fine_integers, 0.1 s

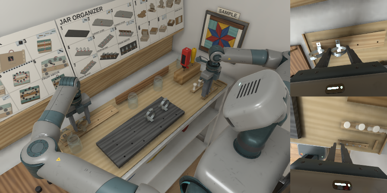R 425 -476 58, 0 3 -100, -2 -100 -3, 20. L 723 155 54, 0 0 -100, -1 -100 0, 63. Base. Camera 13 413 887, 52 -51 -68, -70 -71 0
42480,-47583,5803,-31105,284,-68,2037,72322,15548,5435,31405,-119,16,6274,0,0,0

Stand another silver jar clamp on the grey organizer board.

42486,-47562,5811,-31110,284,-69,2037,72291,15459,6539,31414,-115,11,5274,3,-3,-2
